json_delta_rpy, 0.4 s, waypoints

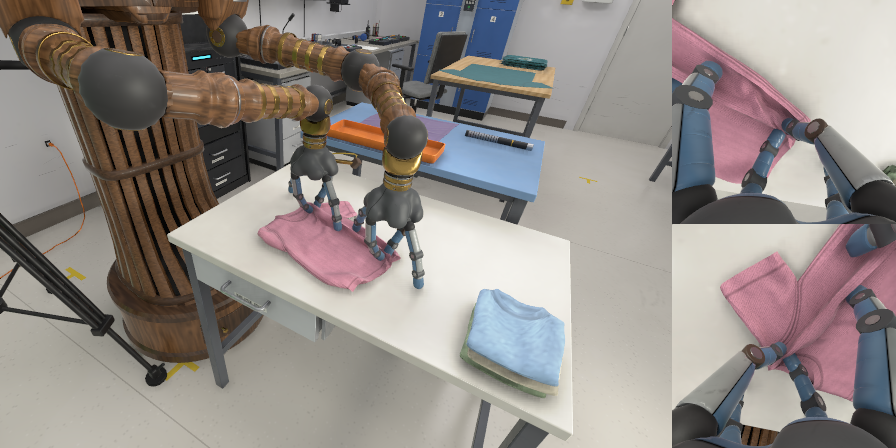R 557 94 722, 1 0 -100, -30 -95 0, 0, tips 0 -8 180, 115 0 177, 0 11 180, -116 0 177. L 815 45 722, 0 0 -100, 37 93 0, 0, tips 0 9 180, 116 0 177, 0 -11 180, -116 0 177. Base. Camera 1063 -553 1231, -45 69 -57, 81 58 6

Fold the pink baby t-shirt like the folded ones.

{"right": {"position": {"x": -0.1, "y": 0.5, "z": 29.8}, "thumb": {"thumb_x": 0.0, "thumb_y": 30.6, "thumb_z": -21.1}, "index": {"index_x": 0.1, "index_y": 0.0, "index_z": -0.3}, "middle": {"middle_x": 0.0, "middle_y": -40.7, "middle_z": -31.1}, "ring": {"ring_x": 0.1, "ring_y": 0.0, "ring_z": 0.1}}, "left": {"position": {"x": 0.2, "y": 0.3, "z": 30.6}, "thumb": {"thumb_x": 0.0, "thumb_y": -28.3, "thumb_z": -19.7}, "index": {"index_x": 0.9, "index_y": 0.0, "index_z": 0.1}, "middle": {"middle_x": -0.1, "middle_y": 39.9, "middle_z": -30.6}, "ring": {"ring_x": 0.1, "ring_y": 0.0, "ring_z": 0.1}}}
